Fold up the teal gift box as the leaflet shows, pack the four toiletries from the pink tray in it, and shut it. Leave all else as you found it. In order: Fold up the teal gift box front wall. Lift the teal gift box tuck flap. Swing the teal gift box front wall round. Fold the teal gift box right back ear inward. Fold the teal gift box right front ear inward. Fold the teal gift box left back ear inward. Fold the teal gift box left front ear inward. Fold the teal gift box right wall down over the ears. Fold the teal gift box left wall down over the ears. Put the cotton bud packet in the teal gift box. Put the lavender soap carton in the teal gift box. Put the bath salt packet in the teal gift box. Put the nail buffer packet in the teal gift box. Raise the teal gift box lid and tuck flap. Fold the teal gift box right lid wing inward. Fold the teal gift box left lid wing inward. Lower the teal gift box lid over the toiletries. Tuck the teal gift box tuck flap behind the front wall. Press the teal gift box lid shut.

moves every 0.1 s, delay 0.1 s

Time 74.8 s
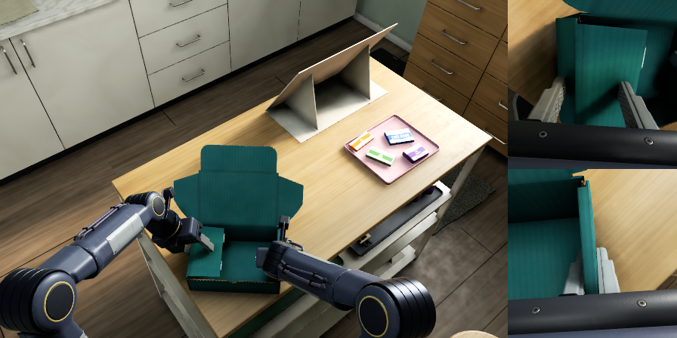C550 R514766396502586550600500496009e553666320 L464755394538592511592463491057e417665322

L497511506514497513500
L497512505514496512493
L496512505515496512500
L496513505515495512490
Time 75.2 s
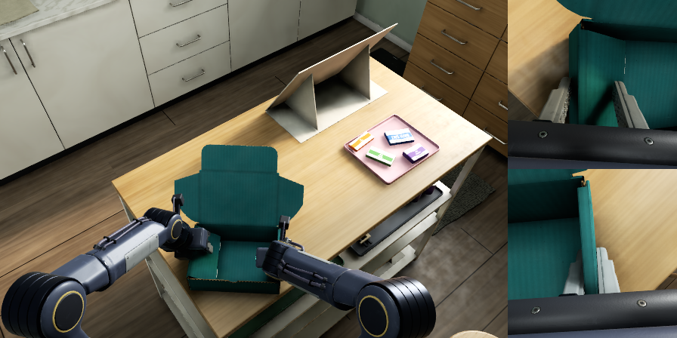C550 R514766396502587550600500496009e552666320 L463759396520593532598482490043e424662318

L495514505515494512491e542495493
L497515504513495510494e550498493
L497511502508497506496e535500496
L496504501503498503481e513501499
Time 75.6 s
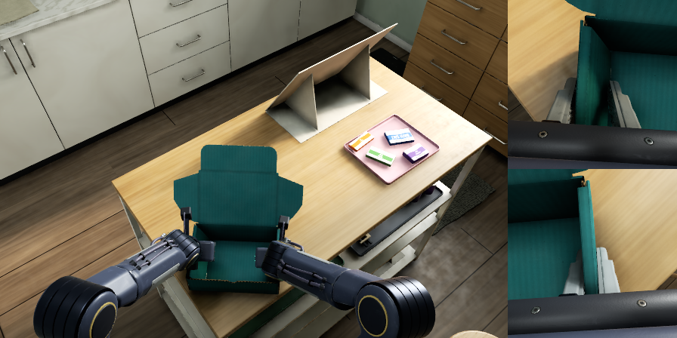C550 R514766396502587550600500496009e552666320 L462765398503586550600499495034e440661315

L494500500501499501500e501500500
L493500500501500500469
L492500500
L491500500
